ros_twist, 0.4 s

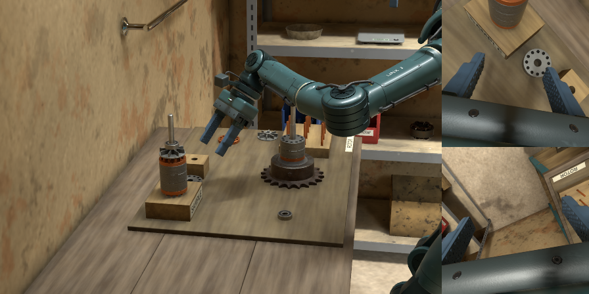R 290 -202 1194, 0 0 -100, 0 100 0, 110. L 547 410 956, 37 48 -80, 79 -61 0, 74. Base. Camera -180 1789 1579, 42 -82 -38, -89 -45 -2

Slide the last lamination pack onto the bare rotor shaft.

right_twist: {linear: {x: 0.000, y: 0.000, z: 0.000}, angular: {x: 0.00, y: 0.00, z: 0.00}}
right_gripper: {position: 0.110}
left_twist: {linear: {x: 0.075, y: -0.010, z: -0.068}, angular: {x: -0.05, y: 0.05, z: 0.69}}
left_gripper: {position: 0.074}
cmd_vel: {linear: {x: 0.000, y: 0.000}, angular: {z: 0.000}}
